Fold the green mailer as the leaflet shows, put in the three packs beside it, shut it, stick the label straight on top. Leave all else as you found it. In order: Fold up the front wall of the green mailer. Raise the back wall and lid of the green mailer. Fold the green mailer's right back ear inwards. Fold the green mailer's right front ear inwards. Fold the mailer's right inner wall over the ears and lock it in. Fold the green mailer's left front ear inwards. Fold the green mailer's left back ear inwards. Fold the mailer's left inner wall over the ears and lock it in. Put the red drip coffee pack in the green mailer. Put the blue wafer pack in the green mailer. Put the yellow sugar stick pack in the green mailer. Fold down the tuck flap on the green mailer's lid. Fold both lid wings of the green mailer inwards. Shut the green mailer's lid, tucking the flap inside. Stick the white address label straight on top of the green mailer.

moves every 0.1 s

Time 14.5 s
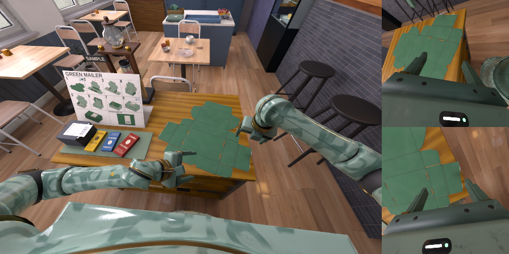C553 R564618323508598519592500461090e613577266 L503626295569564534491554416085e393592269 E506553

L498504496
hold
L500499500500500500500
hold
L500500500
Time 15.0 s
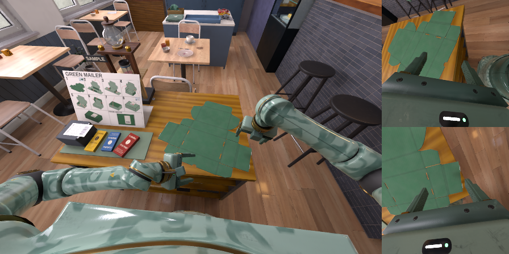C553 R564618323508598519592500461090e613577266 L502627294568566533492552415085e393592268 E506553

R500505500e505496503 L500505500e500507497
R500513500e508496507 L500513500e501517495
R501521500e509503507 L500520500499500500500e501525494
R500526500e507509506 L500525500e501528493
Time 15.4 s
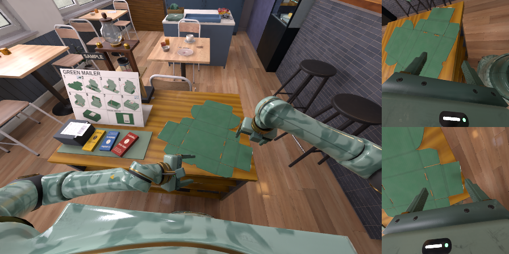C553 R564619322508598519592500461090e616573267 L502628293568566533492551415085e393595266 E506553

R500525500e506511506 L500525500e501527494
R500521499e505512506 L500521500e501525496
R500519499e505512506 L500519499e501524497
R500517500e505511507 L500518499e501524497
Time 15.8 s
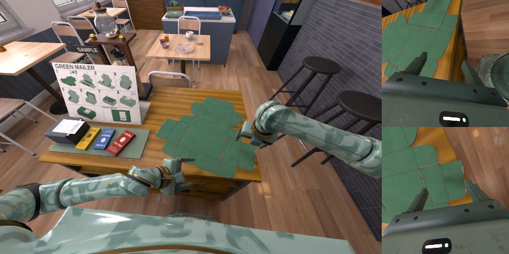C553 R563621319508598519592500461090e618568266 L502629290568566532491551414085e393596260 E506553

R500511500e506508508 L500512500e501524498
Re504501505 L500504500501500500500e501515497
hold
L500499499
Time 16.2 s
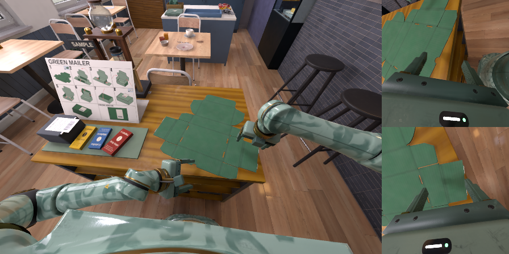C553 R563618317508598519592500461090e619564266 L501627288568566533492552415085e393597257 E506553

hold
hold
R479504504
R458506508
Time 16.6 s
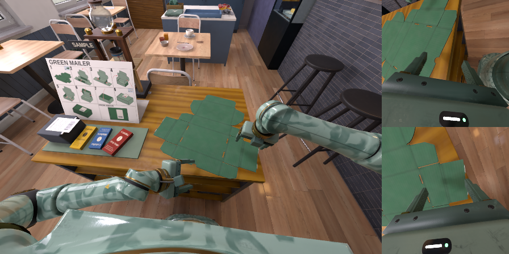C553 R560619317508598519592500461090e616565269 L501627288568566533491552415085e393597257 E506553

R450507510
R450508509
R451507509
R451507509
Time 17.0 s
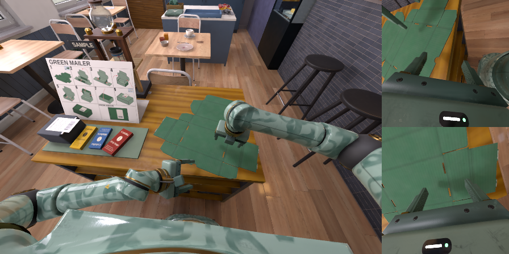C553 R541622321509598519592500461090e600569282 L501627288568566533492552415085e393597257 E506553

R452508508
R455511507
R465518505500499501500
R478523503
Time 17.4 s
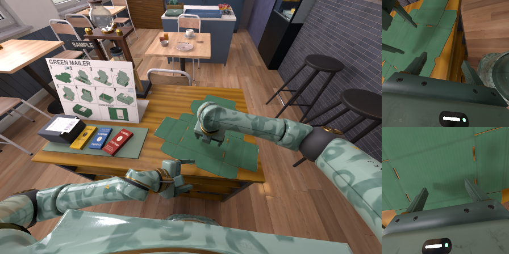C553 R520628325509598519592499461090e583573288 L501627288568566533492552415085e393597257 E506553

R489522501
R496516499
R499508499
hold
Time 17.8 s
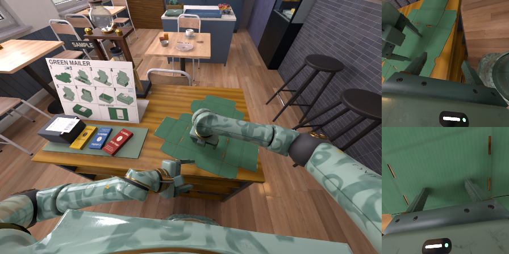C553 R516634326508598519592500461090e579577287 L501627288568566533492552415085e393597257 E506553

hold
R501503499
R501505500
hold
hold
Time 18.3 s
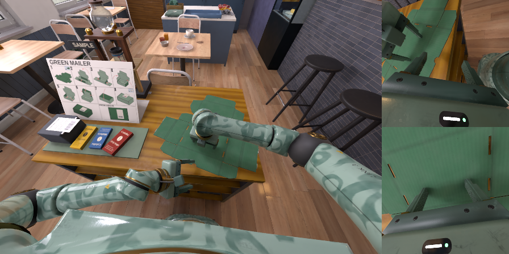C553 R516634326508598519592500461090e579577288 L501627288568566533492552415085e393597257 E506553

hold
R507505487499493500500 L500509500
R513505475498485500500 L500517499
R517505469495483501500 L501518498
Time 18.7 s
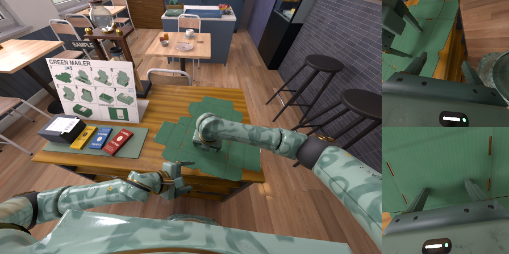C553 R519634320505598518597500474090e584577285 L502632288568566533492552415085e393597256 E506553

R517505469492484502500 L501515498
R515505470491487502500 L500510500
R513505473491491501500
R510505480493494501500 L500501500
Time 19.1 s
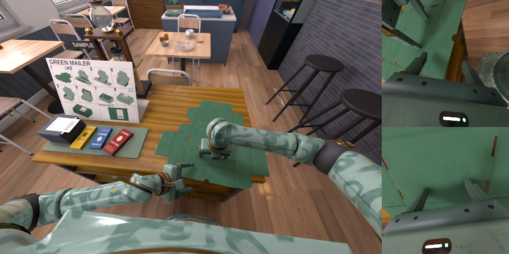C553 R525635308501600508600500490090e592577281 L502636288568565533492552415085e393598254 E506553

R506505488
R503505493498499500500
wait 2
R502504498
R502503498
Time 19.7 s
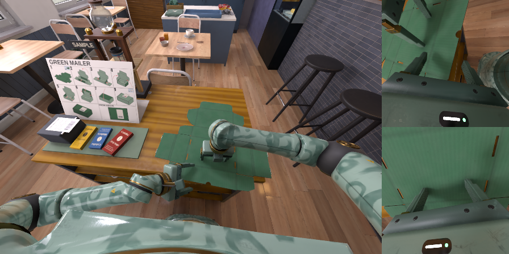C553 R526635307500600506600500492090e594577281 L502636288568566533492552415085e393598254 E506553

R502497499
R500492499500502500500
R497492501501507500500
R494497502501510500500e494502502
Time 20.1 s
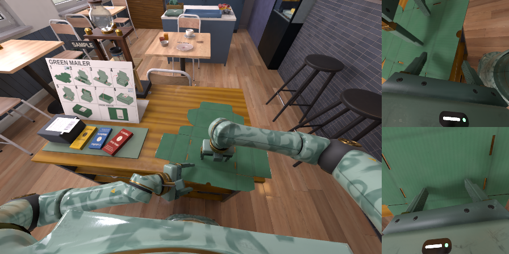C553 R525633306501600506599500488090e594576282 L501636288568566533492552415085e393598254 E506553

R495506503501508500500 L500500499
R499512500501504500500
R504509494500501500500 L501500499500504500500
R508504490 L502500499500507500500
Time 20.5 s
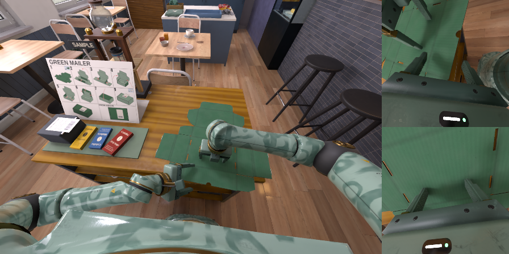C553 R524635307501600507598500480090e593578281 L502636287569566532490552415085e393598256 E506553

R511504486498500500500 L502500500499507500500
R512504485 L502500500499505500500
R508504489
R504504495499500500500 L500499500
